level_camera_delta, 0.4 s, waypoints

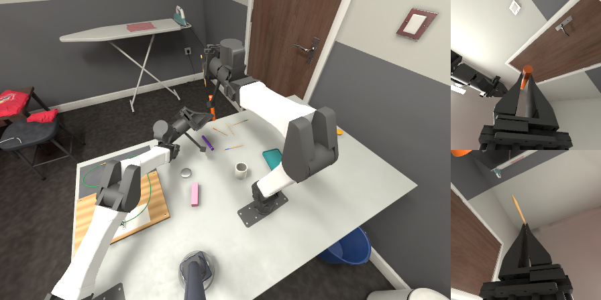R -77 291 648, -49 -5 87, -86 -17 -49, 3. L -61 465 580, 77 -41 48, -25 49 83, 14. Camera 642, 0 76 65, 100 0 0

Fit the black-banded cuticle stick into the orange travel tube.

R498504493502498500497 L499495496505500498496
